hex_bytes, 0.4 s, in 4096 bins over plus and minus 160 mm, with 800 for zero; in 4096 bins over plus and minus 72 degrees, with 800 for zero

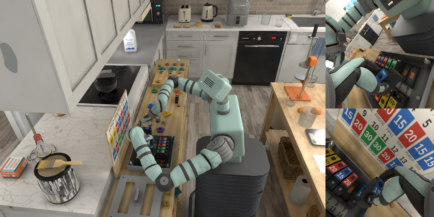R -152 1032 1213, -1 100 1, -99 -1 13, 43, tips 13 12 104, 18 67 105, 4 67 105. L -119 1032 1047, 0 100 0, -49 0 -87, 20, tips 13 -23 104, 18 -55 105, 3 -55 105. Base. Camera 2012, -2 58 81, 100 4 0

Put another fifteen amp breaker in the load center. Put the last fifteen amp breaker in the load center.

7FF804802800800800A828008008008008008008008008007FC7FC800800800800F0D800800800800800800800800800829A117FF
